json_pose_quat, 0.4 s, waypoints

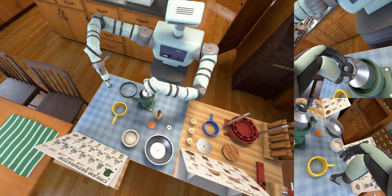R 501 -318 281, 0 0 -100, 71 71 0, 48, tips 13 9 104, 20 70 105, 5 70 105. L 423 -85 231, 0 0 -100, 78 63 0, 31, tips 13 -17 105, 20 -60 105, 6 -61 105. Base. Camera 870 41 970, -45 -13 -88, -33 94 3
{"right": {"position": [0.501, -0.318, 0.281], "rotation": [0.000, -0.383, -0.924, 0.000], "gripper": 0.048, "thumb": [0.013, 0.009, 0.104], "index": [0.020, 0.070, 0.105], "middle": [0.005, 0.070, 0.105]}, "left": {"position": [0.423, -0.085, 0.231], "rotation": [0.001, -0.430, -0.903, -0.002], "gripper": 0.031, "thumb": [0.013, -0.017, 0.105], "index": [0.020, -0.060, 0.105], "middle": [0.006, -0.061, 0.105]}, "base": [0.000, 0.000, 0.000]}

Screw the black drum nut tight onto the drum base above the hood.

{"right": {"position": [0.500, -0.317, 0.282]}, "left": {"position": [0.423, -0.084, 0.231], "rotation": [-0.001, -0.098, -0.995, -0.003], "gripper": 0.032, "thumb": [0.014, -0.017, 0.105], "index": [0.020, -0.061, 0.105]}}
